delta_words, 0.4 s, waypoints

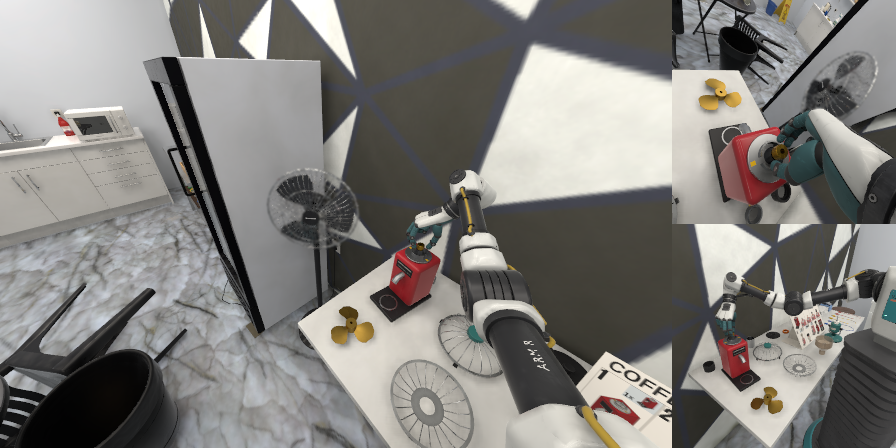R 282 473 570, -1 100 0, -96 -1 29, 29, tips 15 25 125, 23 69 125, 7 69 125, -10 40 66, -21 40 59. Base. Camera 725, 0 57 82, 100 0 0

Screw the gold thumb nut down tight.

R right 1 away 1 tipaway 0 close 2t500502500i500497500m500497500r500500500l500500500 B500500500
